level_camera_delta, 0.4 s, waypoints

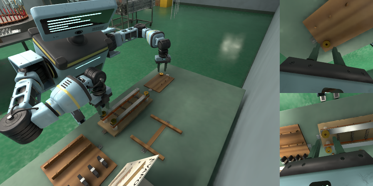R -198 562 531, 0 100 0, 57 0 82, 41. L 161 625 1014, 0 100 0, -99 0 -12, 41. Base. Camera 674, -1 65 76, 100 2 0

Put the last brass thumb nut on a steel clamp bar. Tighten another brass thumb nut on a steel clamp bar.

R490499507500425500500 L499501500500500500500 B500500500
